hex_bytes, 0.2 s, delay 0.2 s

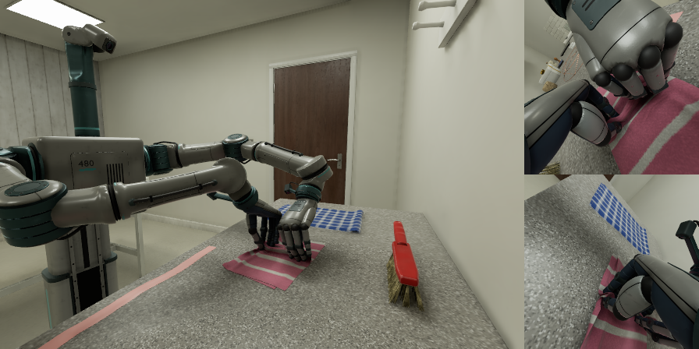R 4 268 614, 10 99 -10, 68 0 74, 0, tips 13 36 122, 21 49 119, 4 51 124, -13 48 119, -28 50 106. L 77 268 550, 10 99 -10, 67 1 74, 0, tips 15 -36 121, 22 -49 119, 4 -48 123, -12 -48 119, -28 -49 106. Camera 1193, 0 13 99, 100 0 0

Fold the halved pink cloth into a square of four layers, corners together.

7E4805796800800800FFD7FF8147FC8008008008008008008008008008008008007F280879A7FE806816FFF800800800800800800800800800800800800800800800
